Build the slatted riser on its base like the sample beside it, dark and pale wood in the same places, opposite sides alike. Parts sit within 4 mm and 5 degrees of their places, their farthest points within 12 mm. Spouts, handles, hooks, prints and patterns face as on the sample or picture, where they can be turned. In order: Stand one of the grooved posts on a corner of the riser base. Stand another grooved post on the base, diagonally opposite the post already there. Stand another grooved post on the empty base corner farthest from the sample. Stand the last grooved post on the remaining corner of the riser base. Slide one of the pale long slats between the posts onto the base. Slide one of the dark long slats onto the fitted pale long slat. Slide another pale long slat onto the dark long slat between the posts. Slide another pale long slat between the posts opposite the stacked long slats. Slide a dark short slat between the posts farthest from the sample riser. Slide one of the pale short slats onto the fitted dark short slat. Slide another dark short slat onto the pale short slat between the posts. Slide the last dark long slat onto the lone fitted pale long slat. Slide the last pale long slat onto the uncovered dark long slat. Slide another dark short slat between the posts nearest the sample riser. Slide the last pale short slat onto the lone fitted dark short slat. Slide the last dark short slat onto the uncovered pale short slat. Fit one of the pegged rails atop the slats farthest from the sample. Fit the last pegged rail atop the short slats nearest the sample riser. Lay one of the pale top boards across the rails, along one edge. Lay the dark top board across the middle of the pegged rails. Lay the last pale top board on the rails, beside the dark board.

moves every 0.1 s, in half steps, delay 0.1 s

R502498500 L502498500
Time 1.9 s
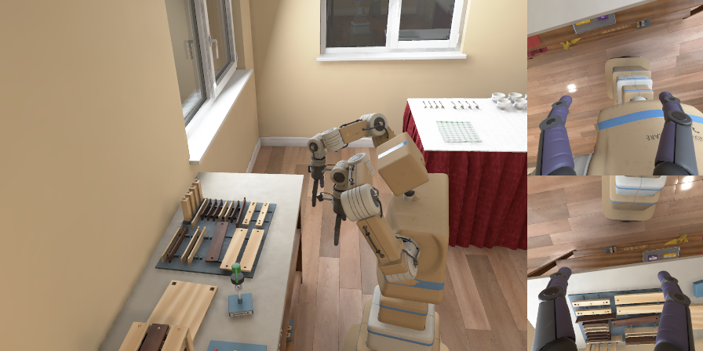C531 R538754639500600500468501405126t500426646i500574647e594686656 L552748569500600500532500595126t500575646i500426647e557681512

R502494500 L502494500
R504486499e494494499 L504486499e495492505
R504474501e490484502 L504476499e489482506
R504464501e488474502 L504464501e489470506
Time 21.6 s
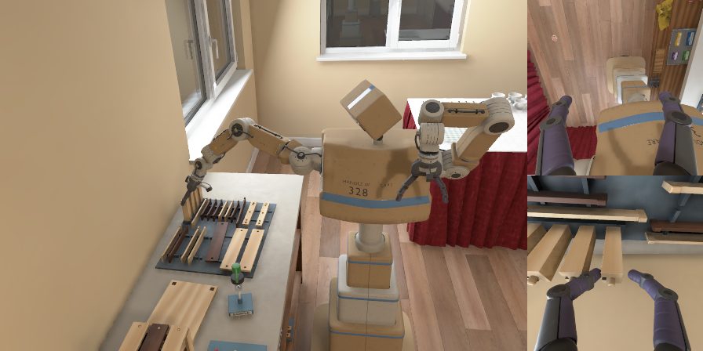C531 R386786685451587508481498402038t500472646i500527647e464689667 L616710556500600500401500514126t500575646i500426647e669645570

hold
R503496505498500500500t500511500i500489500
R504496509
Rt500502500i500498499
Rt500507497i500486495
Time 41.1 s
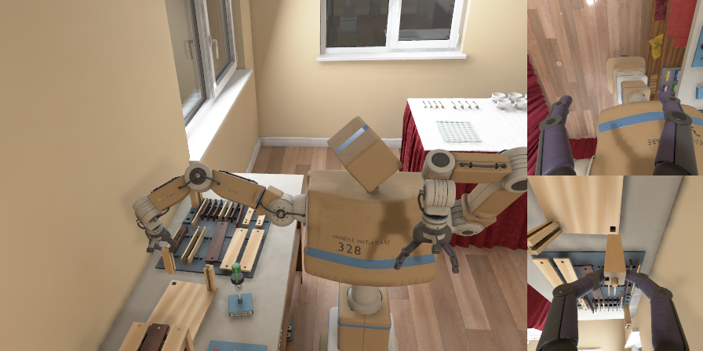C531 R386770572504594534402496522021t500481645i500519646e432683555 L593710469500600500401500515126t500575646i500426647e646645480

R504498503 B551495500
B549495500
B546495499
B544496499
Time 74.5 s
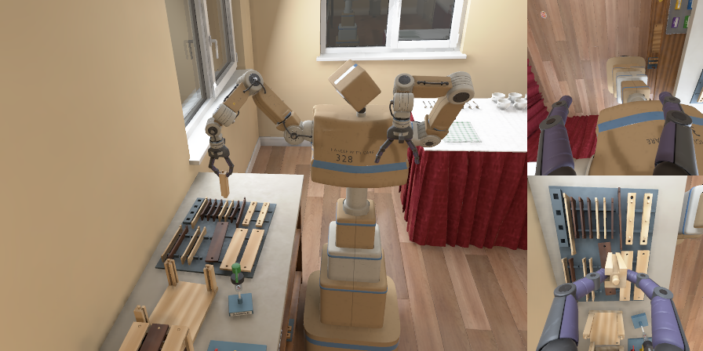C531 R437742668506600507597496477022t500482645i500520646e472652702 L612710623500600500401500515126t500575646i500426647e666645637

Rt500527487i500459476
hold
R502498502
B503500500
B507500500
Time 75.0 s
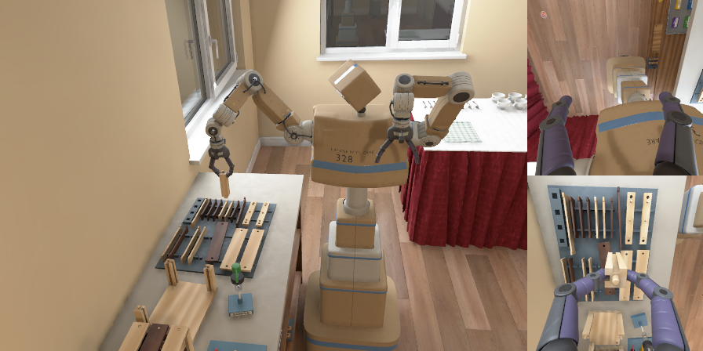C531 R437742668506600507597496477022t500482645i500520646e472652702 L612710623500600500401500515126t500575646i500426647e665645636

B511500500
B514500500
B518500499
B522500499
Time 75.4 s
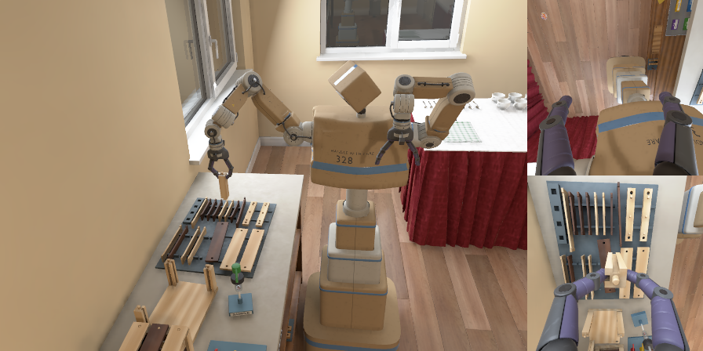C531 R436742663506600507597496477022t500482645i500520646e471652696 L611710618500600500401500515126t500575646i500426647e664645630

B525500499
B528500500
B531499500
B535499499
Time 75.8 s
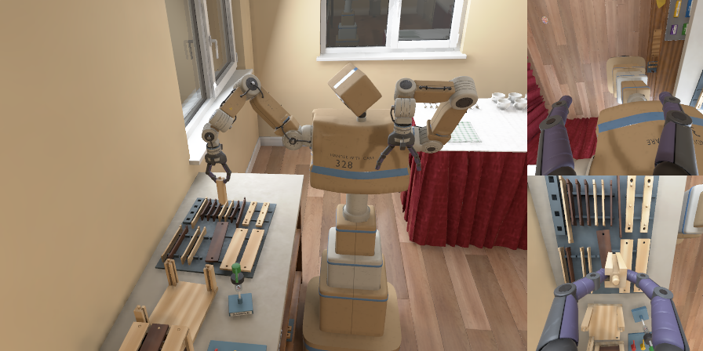C531 R435742652506600507597496477022t500482645i500520646e469652684 L610710607500600500401500515126t500575646i500426647e663645619

B538500499
B539500499
B542500500
B545500500
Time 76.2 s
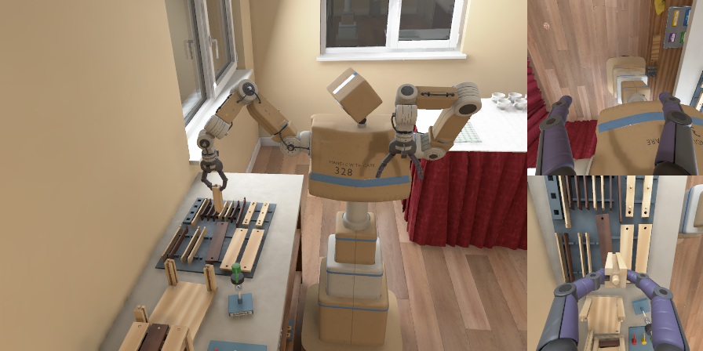C531 R432742637506600507597496477022t500482645i500520646e466652668 L607710591500600500401500515126t500575646i500426647e660645602

B547500499
B547499499
B549499499
B552500499
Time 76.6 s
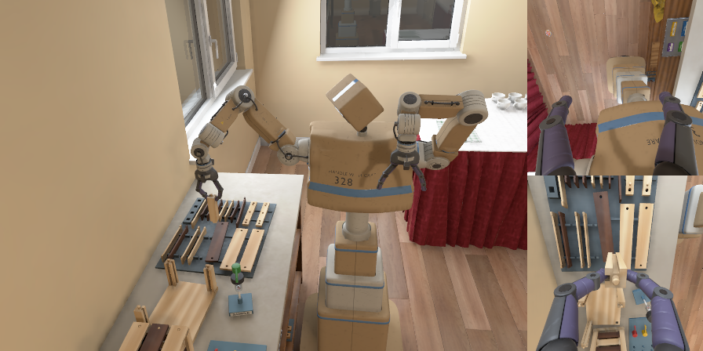C531 R429742617506600507597496477022t500482645i500520646e463652648 L603710571500600500401500515126t500575646i500426647e656645582

B552500499
B553500499
B553500499
B554500499
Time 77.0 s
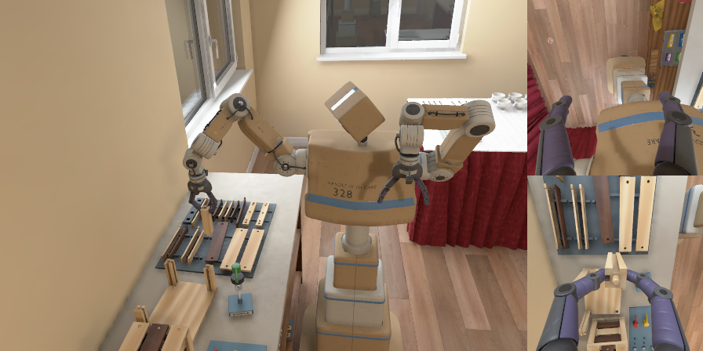C531 R425742596506600507597496476022t500482645i500520646e460652627 L600710549500600500401500516126t500575646i500426647e653645559

B554499499
B554499499
B553500499
B552500499
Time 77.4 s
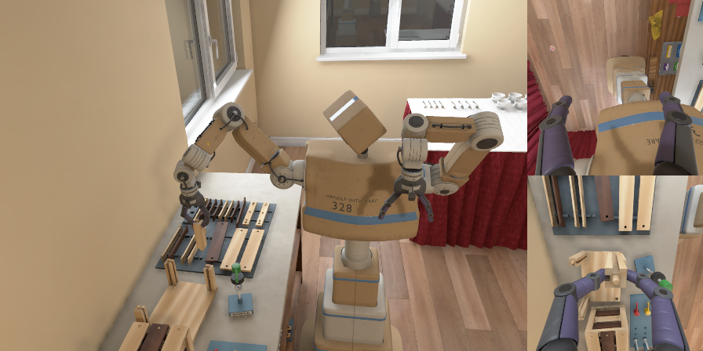C531 R421742573506600507597496476022t500482645i500520646e456652604 L595710526500600500401500516126t500575646i500426647e648645536

B550500499
B549500499
B547500499
B545499499
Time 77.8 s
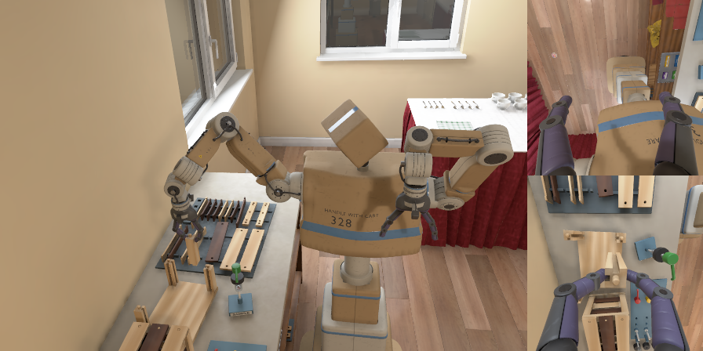C531 R417742552506600507597496476022t500482645i500520646e452652584 L592710505500600500401500516126t500575646i500426647e645645515

B544499500
B542500500
B539500499
B536500499
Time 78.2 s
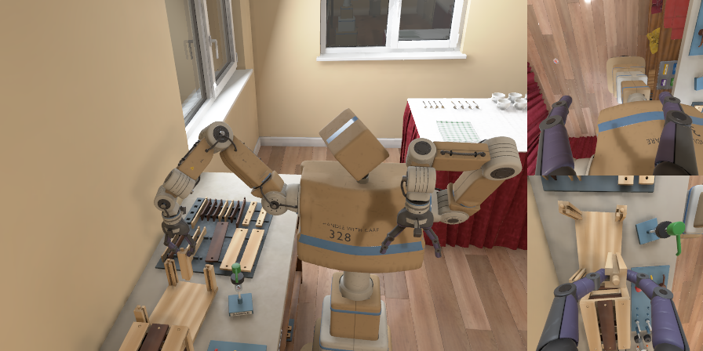C531 R414743536506600507597496476022t500482645i500520646e450652570 L588710489500600500401500516126t500575646i500426647e642645502

B534500499
B531500500
B527500500
B524500499
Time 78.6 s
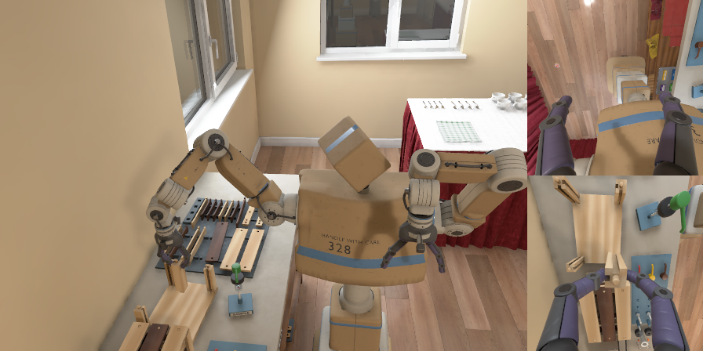C531 R412742521506600507597496476022t500482645i500520646e447652553 L586710472500600500401500517126t500575646i500426647e639645484

B521500499
B518499500
B514499500
B510500500
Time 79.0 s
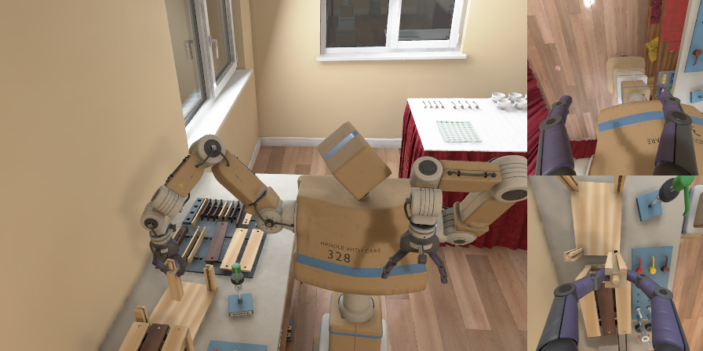C531 R410742513506600507597496475022t500482645i500520646e445652546 L584710464500600500401500517126t500575646i500426647e638645476

B506500500
hold
hold
hold
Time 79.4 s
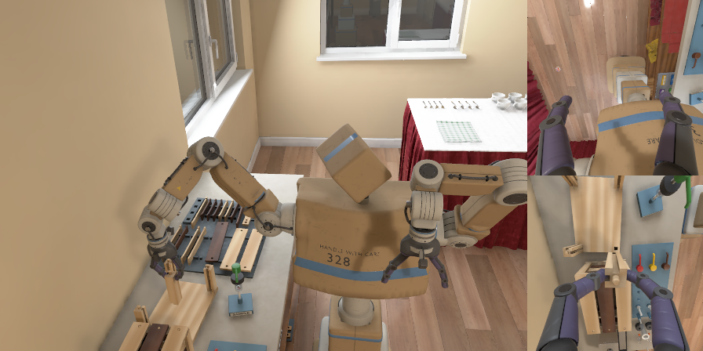C531 R410742511506600507597496475022t500482645i500520646e445652544 L584709462500600500401500517126t500575646i500426647e637645475

hold
hold
R506518499e481516505
R509542497t500526487i500459475e463536512
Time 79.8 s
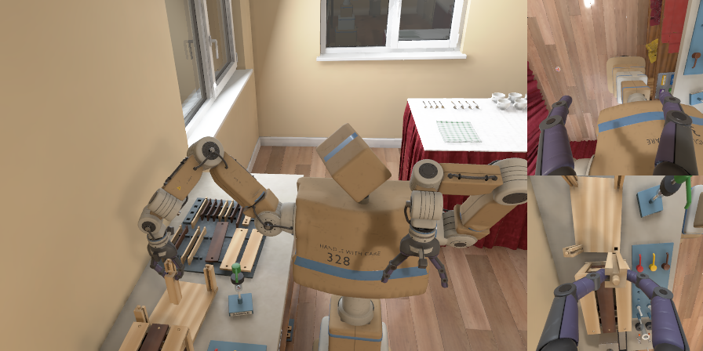C531 R410743510506600507597496475022t500482645i500520646e444653545 L584710462500600500401500517126t500575646i500426647e637645475

R509570495e447558513
R509592494500498500500e442566504
R512602492
R512602492
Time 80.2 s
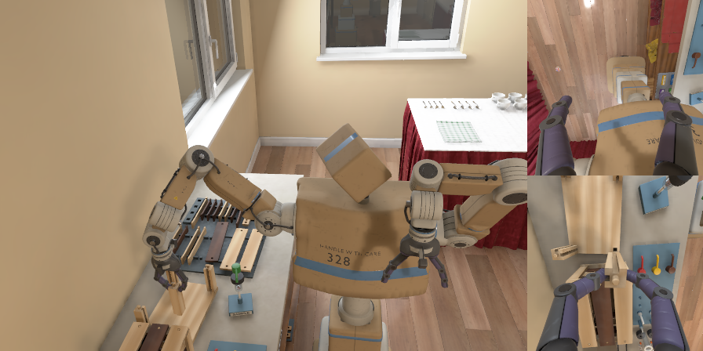C531 R411760509506600507597496476021t500482645i500520646e433666546 L583709462500600500401500517126t500575646i500426647e637645475

R511586496
R508566499
R504542501
R502528500
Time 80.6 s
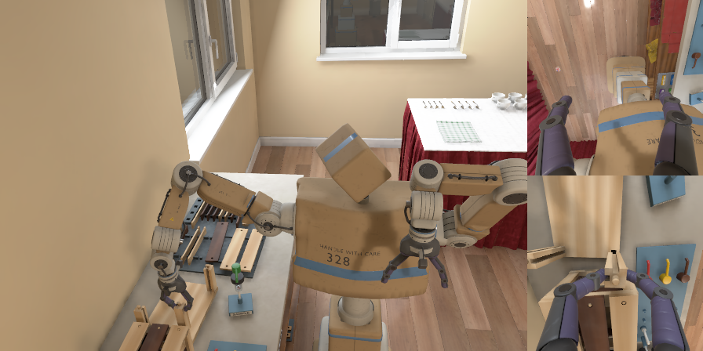C531 R413778508506600508597496476021t500482645i500520646e427675543 L584710462500600500401500517126t500575646i500426647e638645475

R502514500
R502510500
R502506502
R504502503
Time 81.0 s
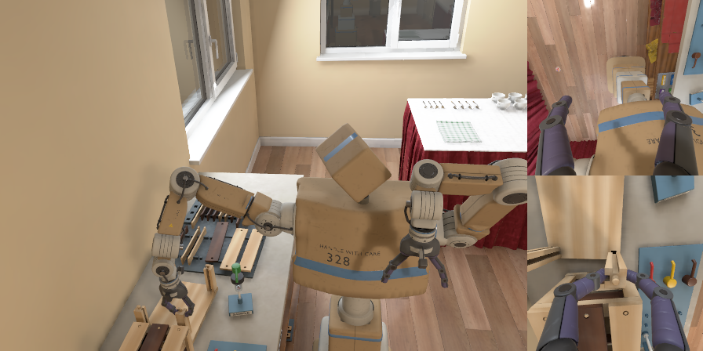C531 R413782508506600507597496476021t500482645i500520646e425677543 L584710462500600500401500517126t500575646i500426647e637645475

R504500503
hold
hold
hold
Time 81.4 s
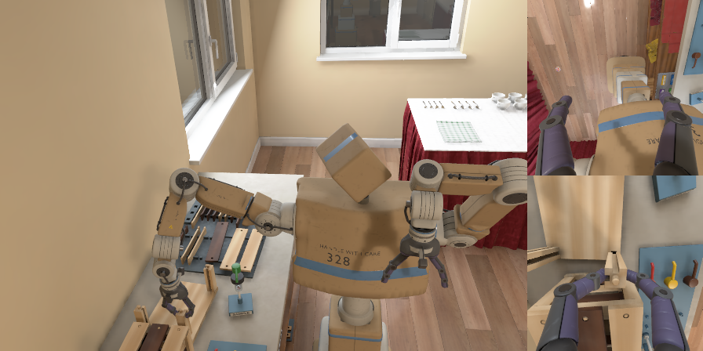C531 R413782508506600507597496476021t500482645i500520646e425678543 L584710462500600500401500517126t500575646i500426647e637645475

R503498505
R505500507500498500500
R506502509
R506504509500500502500
R503506505
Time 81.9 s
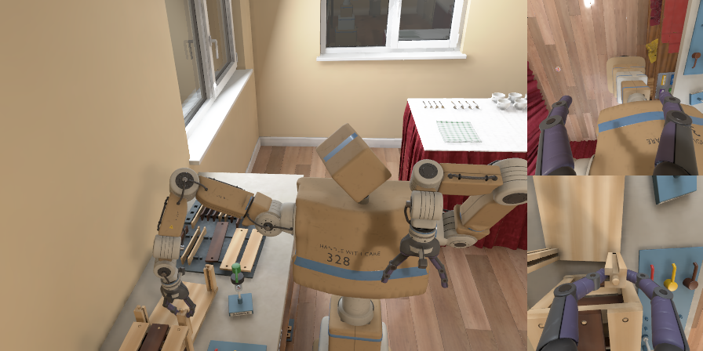C531 R413784509505600507597496477021t500482645i500520646e425678544 L584710462500600500401500517126t500575646i500426647e637645475

R502506502
R502508502
R504508503
R504510503
